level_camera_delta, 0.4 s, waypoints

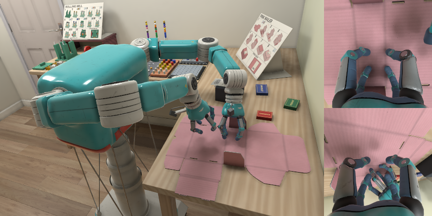R 104 531 710, 34 92 20, 72 -39 58, 50, tips 0 -32 123, 32 0 123, 0 31 123, -31 0 123. L 200 585 705, -11 93 -36, -90 -25 -36, 50, tips 0 32 123, 31 0 123, 0 -32 124, -32 0 123. Base. Camera 609, -6 52 85, 99 11 0

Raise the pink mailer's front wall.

R470495509474475504501t500501500i500500501m500500500r500500500 L496519502501501503499i500500500m500501502r490500502 B500500500
